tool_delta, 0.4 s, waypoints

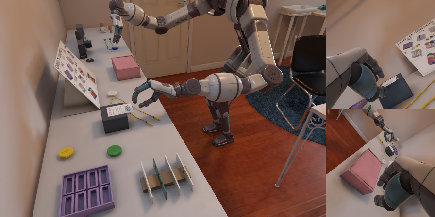R -349 444 1544, -30 94 -19, 33 -8 -94, 26, tips 22 35 153, 29 82 154, 6 81 154. L -125 528 841, -78 57 -25, 55 82 17, 25, tips 21 -35 153, 30 -81 155, 6 -81 154. Base. Camera 1448, -1 56 83, 100 2 0

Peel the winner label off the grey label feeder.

R500500500500500500501t500500500i500500500m500500500 L499498535510499500501t500500500i500500500m500501500 B500500500
